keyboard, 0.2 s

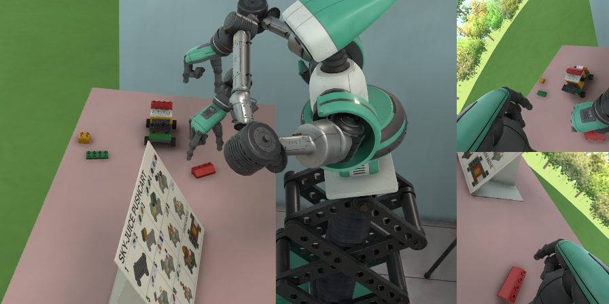R 29 1180 1713, 0 100 0, -83 0 -56, 60, tips 15 -4 125, 15 98 125, 6 43 74, -10 40 66, -21 39 60. L 6 926 1649, 1 100 0, 88 -1 -48, 53, tips 15 0 125, 15 -93 126, 6 -44 74, -10 -40 66, -22 -39 59. Base. Camera 1251, 5 57 82, 100 -8 0

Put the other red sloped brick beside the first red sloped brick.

R> d1 f10 s3 e1 L> s1
